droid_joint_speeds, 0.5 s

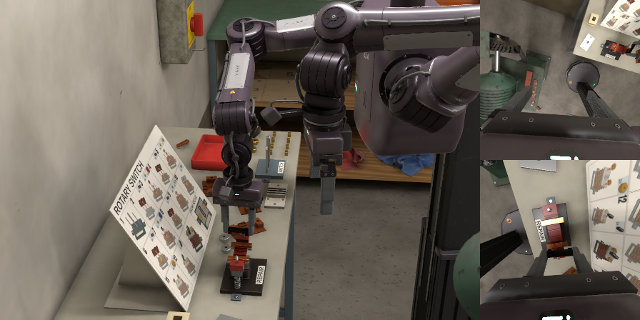R joints 83 11 -106 93 -73 -8 -83, 411 9 121, 1 0 -100, 96 -27 1, 49. L joints 28 139 -9 132 -76 48 121, 285 388 445, 0 0 -100, 0 -100 0, 110. Torso joints 880. Base. Camera 467 1434 1068, -4 -88 -47, -100 5 -2

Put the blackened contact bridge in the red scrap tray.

[0.14, 0.83, -0.14, 0.49, 0.11, -0.03, 0.31, 0.59, 0.00, 0.01, -0.01, -0.01, -0.01, 0.01, -0.02, 0.00, -0.004, 0.000, 0.000, 0.000]
